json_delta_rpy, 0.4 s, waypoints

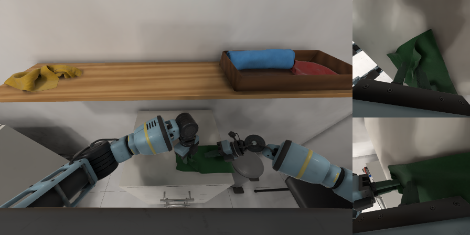R 429 -152 766, 4 80 -60, 0 -61 -80, 0. L 409 -53 774, -21 -8 -98, 73 -68 -10, 26. Base. Head 0 49. Camera 186 0 1322, 66 0 -75, 0 -100 0

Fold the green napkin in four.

{"right": {"position": {"x": -0.2, "y": -0.4, "z": -1.9}, "rotation": {"roll": -0.3, "pitch": 0.0, "yaw": 0.0}}, "left": {"position": {"x": 3.5, "y": -3.9, "z": -1.8}, "rotation": {"roll": -0.9, "pitch": -1.3, "yaw": 0.0}, "grip": 0.18}, "base": {"forward": 0.1, "left": -0.2, "turn_left": 0.0}, "head": {"pan": 0.0, "tilt": -0.1}}
